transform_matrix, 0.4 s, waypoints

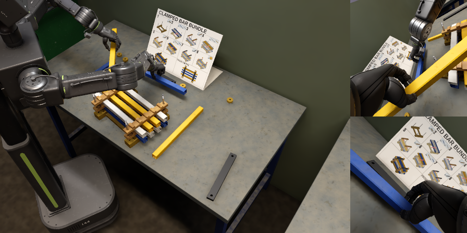R 613 26 77, 0 -1 -100, 88 47 0, 20, tips 13 23 104, 20 56 105, 6 56 105, -8 34 50, -18 33 46. L 444 163 221, 0 0 -100, -94 35 0, 20, tips 12 -24 104, 20 -56 105, 5 -57 104, -8 -36 47, -18 -35 43. Base. Camera 164 -1156 1190, 28 60 -75, 90 -44 -2
right matrix: -0.470 0.882 0.003 0.613 0.882 0.470 -0.009 0.026 -0.010 -0.001 -1.000 0.077; gripper: 0.020; thumb: 0.013 0.023 0.104; index: 0.020 0.056 0.105; middle: 0.006 0.056 0.105; ring: -0.008 0.034 0.050; little: -0.018 0.033 0.046
left matrix: -0.347 -0.938 0.000 0.444 -0.938 0.347 -0.003 0.163 0.002 -0.001 -1.000 0.221; gripper: 0.020; thumb: 0.012 -0.024 0.104; index: 0.020 -0.056 0.105; middle: 0.005 -0.057 0.104; ring: -0.008 -0.036 0.047; little: -0.018 -0.035 0.043
base: 0.000 0.000 0.000

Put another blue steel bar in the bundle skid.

right matrix: -0.609 0.793 -0.001 0.612 0.793 0.609 -0.005 -0.045 -0.003 -0.004 -1.000 0.194; gripper: 0.005; thumb: 0.015 0.040 0.099; index: 0.019 0.049 0.103; middle: 0.005 0.048 0.102; ring: -0.008 0.035 0.048; little: -0.018 0.034 0.044
left matrix: -0.349 -0.937 0.007 0.444 -0.937 0.349 -0.002 0.162 0.000 -0.007 -1.000 0.222; gripper: 0.006; thumb: 0.014 -0.040 0.099; index: 0.019 -0.049 0.102; middle: 0.004 -0.050 0.102; ring: -0.008 -0.035 0.047; little: -0.018 -0.034 0.043
base: 0.000 0.000 -0.001
